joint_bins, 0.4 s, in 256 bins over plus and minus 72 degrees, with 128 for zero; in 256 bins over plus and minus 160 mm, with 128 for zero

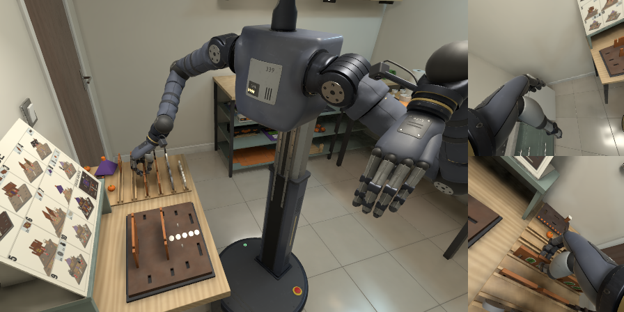R joints -5 69 -38 119 7 -59 87, 384 -368 88, -1 0 -100, 92 -40 -1, 10, tips 15 34 124, 23 60 125, 6 58 125, -10 41 65, -22 39 59. L joints -22 57 73 139 86 -109 18, 288 426 448, 0 0 -100, -100 0 0, 96, tips 15 12 123, 21 -106 124, 4 -106 125, -13 -107 122, -28 -104 102. Torso joints 898. Base. Camera 720 514 731, -58 -61 -54, -73 68 3

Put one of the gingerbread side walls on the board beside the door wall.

128 126 127 125 126 129 128 13 128 127 128 128 124 128 128 128 128 128 128 128 128 128 128 128 128 128 128 128 128 128 255 128 128 128 128 128 128 128 128 128 128 128 128 128 128 128 128 128 128 128
